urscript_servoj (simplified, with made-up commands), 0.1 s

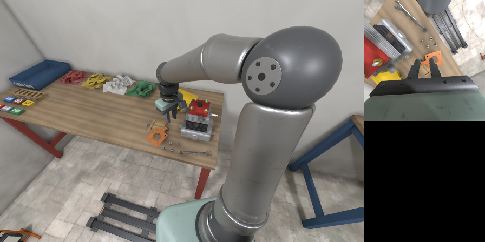R joints 24 13 44 113 -11 58 -7, 453 110 203, 1 0 -100, -53 85 0, 26. Torso joints 470. Head -10 48. Camera 10 137 679, 65 -11 -75, -17 -99 0
servoj([0.4162, 0.2284, 0.7665, 1.9681, -0.1889, 1.0094, -0.1178])
rq_move(194)
set_torso([0.470])
set_head([-0.1706, 0.8438])

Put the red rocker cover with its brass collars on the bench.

servoj([0.4535, 0.1944, 0.6915, 1.8779, -0.1383, 1.1155, 0.0366])
rq_move(175)
set_head([-0.1730, 0.8437])
